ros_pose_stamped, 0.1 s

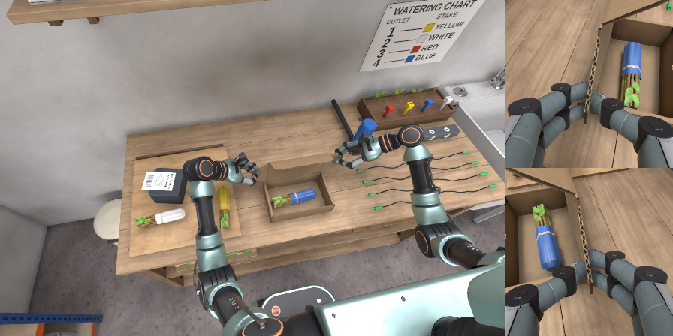R 562 -152 166, 21 74 -65, 97 -24 4, 0, tips 0 -9 145, 12 5 146, -12 7 147. L 564 154 166, 19 -74 -65, -97 -22 -4, 0, tips 0 8 145, 12 -6 146, -12 -7 147. Base. Camera 139 252 922, 50 -10 -86, -20 -98 0
right_pose: {position: {x: 0.5621, y: -0.1524, z: 0.1656}, orientation: {x: -0.708, y: -0.567, z: -0.342, w: 0.245}}
right_gripper: {position: 0.0000}
right_thumb: {thumb_x: 0.0000, thumb_y: -0.0087, thumb_z: 0.1448}
right_index: {index_x: 0.0115, index_y: 0.0051, index_z: 0.1464}
right_middle: {middle_x: -0.0115, middle_y: 0.0066, middle_z: 0.1466}
left_pose: {position: {x: 0.5642, y: 0.1537, z: 0.1655}, orientation: {x: 0.704, y: -0.573, z: 0.339, w: 0.247}}
left_gripper: {position: 0.0000}
left_thumb: {thumb_x: 0.0000, thumb_y: 0.0076, thumb_z: 0.1445}
left_index: {index_x: 0.0115, index_y: -0.0060, index_z: 0.1457}
left_middle: {middle_x: -0.0115, middle_y: -0.0075, middle_z: 0.1466}
base: {forward: 0.0000, left: 0.0000, turn_left: 0.000}

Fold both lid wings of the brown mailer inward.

right_pose: {position: {x: 0.5501, y: -0.1475, z: 0.1661}, orientation: {x: -0.771, y: -0.476, z: -0.370, w: 0.206}}
right_thumb: {thumb_x: 0.0000, thumb_y: 0.0107, thumb_z: 0.1338}
right_index: {index_x: 0.0115, index_y: -0.0103, index_z: 0.1384}
right_middle: {middle_x: -0.0115, middle_y: -0.0093, middle_z: 0.1383}
left_pose: {position: {x: 0.5520, y: 0.1494, z: 0.1660}, orientation: {x: 0.767, y: -0.483, z: 0.366, w: 0.209}}
left_thumb: {thumb_x: 0.0000, thumb_y: -0.0111, thumb_z: 0.1345}
left_index: {index_x: 0.0115, index_y: 0.0072, index_z: 0.1395}
left_middle: {middle_x: -0.0115, middle_y: 0.0087, middle_z: 0.1390}
base: {forward: 0.0000, left: -0.0001, turn_left: 0.000}
